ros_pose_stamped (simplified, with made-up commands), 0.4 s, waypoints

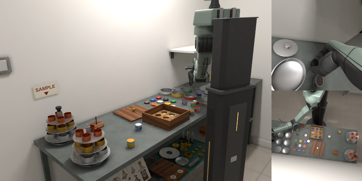R 722 -435 88, 5 -2 -100, 90 -43 6, 14, tips 20 32 148, 20 78 150, 8 53 77, -13 50 69. Camera -950 967 657, 86 -42 -28, -44 -89 -4
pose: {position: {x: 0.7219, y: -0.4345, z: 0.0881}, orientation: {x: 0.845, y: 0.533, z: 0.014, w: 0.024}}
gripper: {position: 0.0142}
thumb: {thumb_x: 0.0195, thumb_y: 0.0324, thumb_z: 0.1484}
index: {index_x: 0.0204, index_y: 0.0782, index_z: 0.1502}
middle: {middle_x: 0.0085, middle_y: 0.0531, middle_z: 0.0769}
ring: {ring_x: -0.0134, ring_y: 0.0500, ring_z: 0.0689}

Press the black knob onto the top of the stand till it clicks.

pose: {position: {x: 0.6950, y: -0.3988, z: 0.1081}, orientation: {x: 0.870, y: 0.486, z: 0.040, w: 0.071}}
gripper: {position: 0.0004}
thumb: {thumb_x: 0.0208, thumb_y: 0.0473, thumb_z: 0.1445}
index: {index_x: 0.0226, index_y: 0.0627, index_z: 0.1455}
middle: {middle_x: 0.0084, middle_y: 0.0535, middle_z: 0.0765}
ring: {ring_x: -0.0134, ring_y: 0.0522, ring_z: 0.0674}
